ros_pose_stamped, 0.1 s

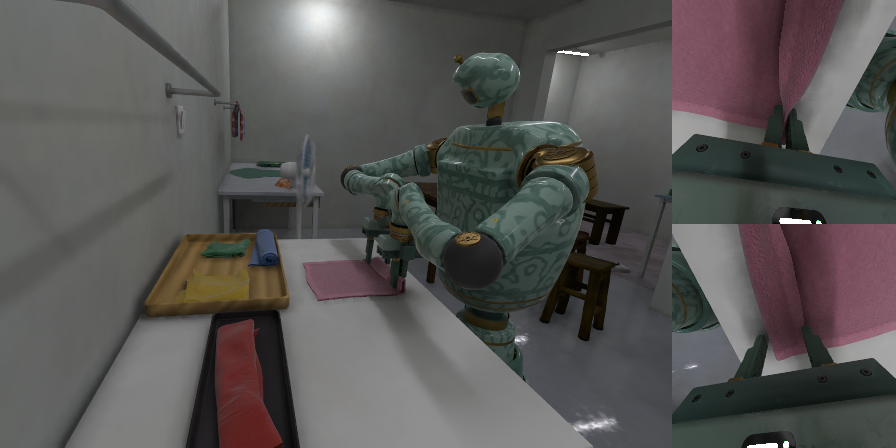R 327 -92 20, 7 1 -100, 100 1 7, 50. L 332 68 19, 1 -1 -100, -100 -1 -1, 7. Base. Camera 686 835 386, -23 -94 -26, -97 22 6
right_pose: {position: {x: 0.3272, y: -0.0916, z: 0.0201}, orientation: {x: 0.704, y: 0.709, z: 0.030, w: 0.022}}
right_gripper: {position: 0.0496}
left_pose: {position: {x: 0.3321, y: 0.0675, z: 0.0195}, orientation: {x: 0.710, y: -0.704, z: 0.007, w: 0.000}}
left_gripper: {position: 0.0067}
base: {forward: 0.0000, left: 0.0000, turn_left: 0.000}

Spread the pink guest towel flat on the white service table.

right_pose: {position: {x: 0.3279, y: -0.0916, z: 0.0199}, orientation: {x: 0.704, y: 0.709, z: 0.030, w: 0.021}}
right_gripper: {position: 0.0466}
left_pose: {position: {x: 0.3321, y: 0.0675, z: 0.0194}, orientation: {x: 0.710, y: -0.704, z: 0.007, w: -0.001}}
left_gripper: {position: 0.0070}
base: {forward: -0.0001, left: 0.0000, turn_left: 0.000}
